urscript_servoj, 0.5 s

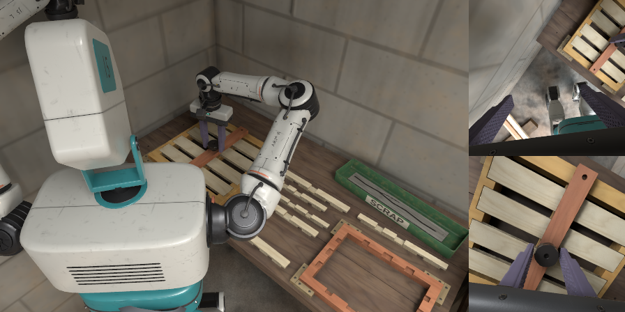R joints 118 32 -117 92 -66 79 79, 493 -169 69, 0 0 -100, 46 89 0, 49. L joints 157 16 -130 69 -29 105 -143, 415 149 365, 0 0 -100, 0 -100 0, 128. Torso joints 212. Base. Camera -392 -208 858, 72 -3 -69, -4 -100 -1
servoj([2.0619, 0.5559, -2.0423, 1.5978, -1.1598, 1.3817, 1.3796]) # right
rq_move(158) # right
servoj([2.7329, 0.2866, -2.2699, 1.2052, -0.5095, 1.8344, -2.4906]) # left
rq_move(0) # left
set_torso([0.212])
set_base([0.000, 0.000, 0.0000])

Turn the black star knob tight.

servoj([1.9840, 0.5884, -1.9245, 1.6018, -1.2362, 1.4510, 0.2234]) # right
servoj([2.7328, 0.2848, -2.2693, 1.1991, -0.5090, 1.8390, -2.4922]) # left
set_torso([0.211])
set_base([0.000, 0.000, 0.0002])
